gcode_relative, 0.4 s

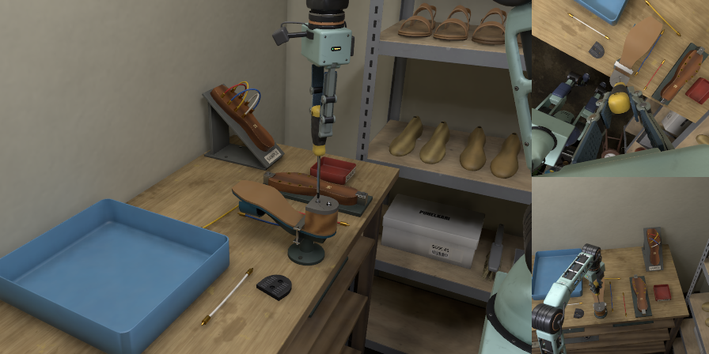R 458 -170 320, -1 -1 -100, 71 -71 0, 31. Base. Camera 127 677 657, 42 -79 -45, -88 -47 0

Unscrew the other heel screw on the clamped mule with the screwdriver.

G91 G1 X0.2 Y0.1 Z-0.6 A-0.1 B0.1 C-26.5 S21.3
